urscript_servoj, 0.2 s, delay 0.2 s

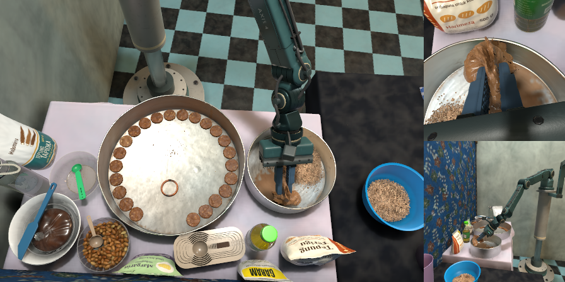R joints -48 101 46 27 -4 -147, 538 411 566, 70 10 -71, 14 -99 0, 13. Camera 708 235 1262, -38 0 -93, -5 100 2
servoj([-0.8416, 1.7629, 0.8002, 0.4759, -0.0669, -2.5644])
rq_move(225)

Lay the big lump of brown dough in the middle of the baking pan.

servoj([-0.8544, 1.5533, 1.0895, 0.4878, -0.1304, -2.5179])
rq_move(228)
